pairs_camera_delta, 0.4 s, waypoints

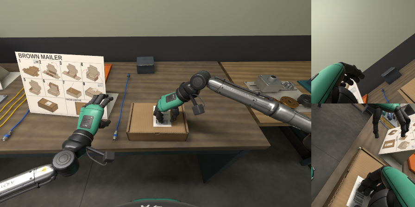R 47 69 553, 6 68 73, -100 0 8, 26, tips 15 26 124, 21 67 126, 4 68 125, -13 68 121, -27 70 109. L -183 28 516, 11 -13 99, -10 98 14, 79, tips 15 0 124, 21 -94 126, 4 -94 126, -13 -95 121, -27 -93 108. Base. Head 0 46. Camera 551, 0 -67 -74

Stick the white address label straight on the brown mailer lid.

R: position x=+0 y=+8 z=+8 rotation rx=-0.2 ry=-0.1 rz=-0.1 grip=+1 thumb thumb_x=+0 thumb_y=+0 thumb_z=+0 index index_x=+0 index_y=+0 index_z=+0 middle middle_x=+0 middle_y=+0 middle_z=+0 little little_x=+0 little_y=+0 little_z=+0 | L: position x=-18 y=-5 z=+6 rotation rx=-2.4 ry=+0.8 rz=+1.5 grip=-1 thumb thumb_x=+0 thumb_y=-1 thumb_z=+0 index index_x=+0 index_y=+0 index_z=+0 middle middle_x=+0 middle_y=+1 middle_z=+0 ring ring_x=+0 ring_y=+0 ring_z=+0 little little_x=-1 little_y=-3 little_z=-1 | base forward=+0 left=+0 turn_left=+0.0
